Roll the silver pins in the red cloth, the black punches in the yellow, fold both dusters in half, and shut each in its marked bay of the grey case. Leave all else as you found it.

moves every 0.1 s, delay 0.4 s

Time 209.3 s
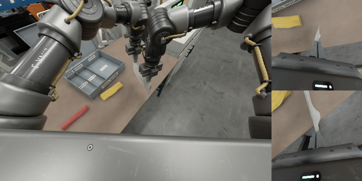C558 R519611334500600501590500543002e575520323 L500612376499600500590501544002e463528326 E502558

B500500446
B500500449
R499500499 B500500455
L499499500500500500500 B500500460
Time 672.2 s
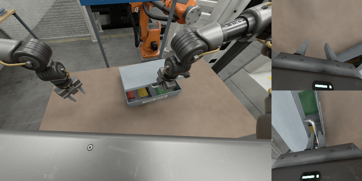C558 R538621326495598520527521406010e595528321 L415626315500600500557500582055e363532297 E502558

R502522496500501501500
R501520497e499516502
R501518498
R501515499500501500500
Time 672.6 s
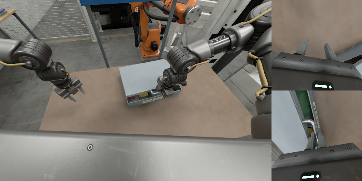C558 R539632323495598519527520406010e594538323 L415626315500600500557500582055e363532297 E502558

R501513499
R501511500
R501509500500501501500
hold
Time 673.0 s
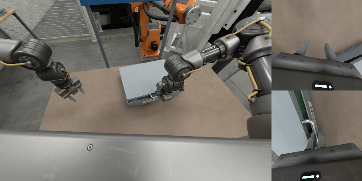C558 R539641322495598520527520406010e594545324 L415626315500600500557500582055e363532297 E502558

hold
hold
hold
R500500500
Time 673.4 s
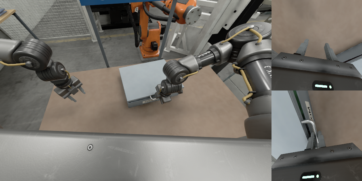C558 R539645321495598520527521406010e594548324 L415626315500600500557500582055e363532297 E502558

R500502500499501501500
R500503500
R500502500
R500502500
R500502500
R500502500
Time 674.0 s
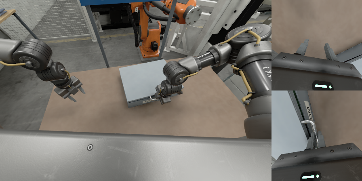C558 R539646321495598520527520406010e594549324 L415626315500600500557500582055e363532297 E502558

R500502500
hold
R500501500
hold
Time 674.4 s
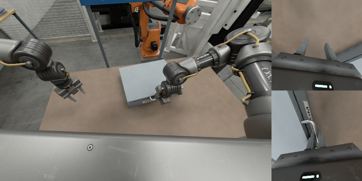C558 R539647321495598520527520406010e594550324 L415626315500600500557500582055e363532297 E502558

R500501500
hold
hold
hold
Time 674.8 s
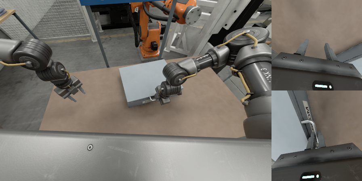C558 R539648321495598520527520406010e594551324 L415626315500600500557500582055e363532297 E502558

R499499500
R499499500500502501500
R499500499
hold
R499501499
hold
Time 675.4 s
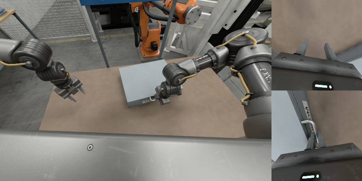C558 R539649321494598520527521406010e594552324 L415626315500600500557500582055e363532297 E502558

R500499500500500500500
R499499499500501500500
hold
hold
hold
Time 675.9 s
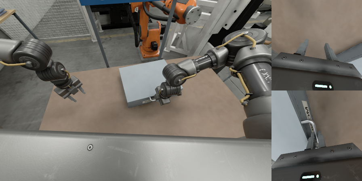C558 R539649321494598520527521406010e594552324 L415626315500600500557500582055e363532297 E502558

hold
R500499500500500500500
hold
hold
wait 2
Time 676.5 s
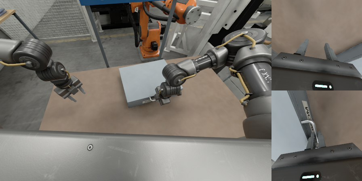C558 R539649321495598520527521406010e594552324 L415626315500600500557500582055e363532297 E502558

R500500500500501500513
hold
R500500499
R500500499500500500500
R500497499
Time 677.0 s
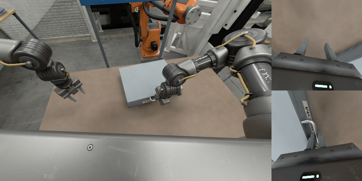C558 R539649321495598520527521406014e594552324 L415626315500600500557500582055e363532297 E502558

R500492498500501501500
R500487497499502501500
R501486497
R501486497
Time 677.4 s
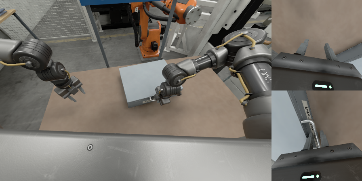C558 R539649321495598520527521406023e594552324 L415626315500600500557500582055e363532297 E502558

R501486497
R503486497500500500503
R506485498500501500500
R510484498498502500510
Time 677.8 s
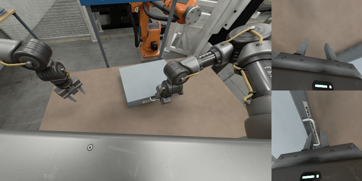C558 R539643320494598520525520405023e594547324 L415626315500600500557500582055e363532297 E502558

R517484499496503499500
R522484499495504499507
R525484500494504499500
R525484500494505499507
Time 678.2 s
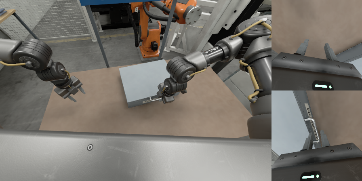C558 R542637319494598519524520405033e597541323 L415626315500600500557500582055e364532297 E502558

R525484501494505499500e525483484
R525485501495505499506
R525485500495504499500
R525485500494504499507
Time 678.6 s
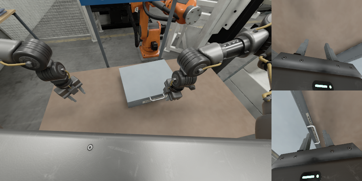C558 R552630319497599511518512402047e608535317 L415626315500600500557500582055e363532297 E502558

R525485501494504499500
R520487501495504499500
R510493500
hold
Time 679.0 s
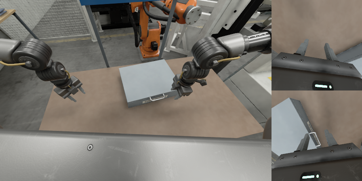C558 R562623319498600504512504401060e618529310 L415626315500600500557500582055e363532297 E502558

hold
R500500500
hold
hold
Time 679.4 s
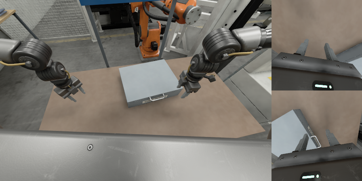C558 R567620319499600499508499400060e622527306 L415626315500600500557500582055e363532297 E502558

R502500500
hold
hold
hold
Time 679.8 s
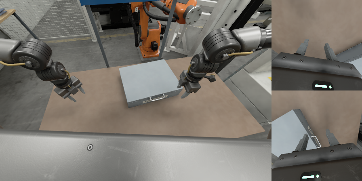C558 R567620319499600499508499400060e622527306 L415626315500600500557500582055e363532297 E502558

hold
hold
hold
hold
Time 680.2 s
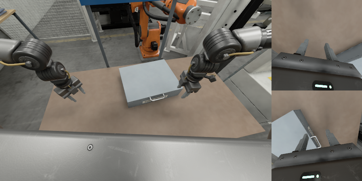C558 R568620319499600499508499400060e623527306 L415626315500600500557500582055e363532297 E502558

hold
hold
hold
hold
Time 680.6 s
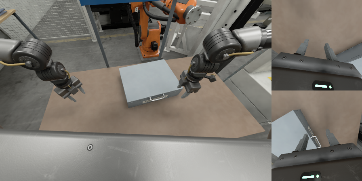C558 R568620319499600499508499400060e623527306 L415626315500600500557500582055e363532297 E502558

hold
hold
hold
hold
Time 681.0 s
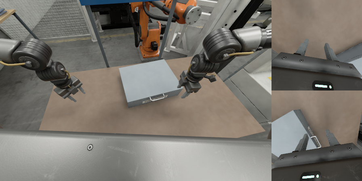C558 R568620319499600499508499400060e623527306 L415626315500600500557500582055e363532297 E502558

done
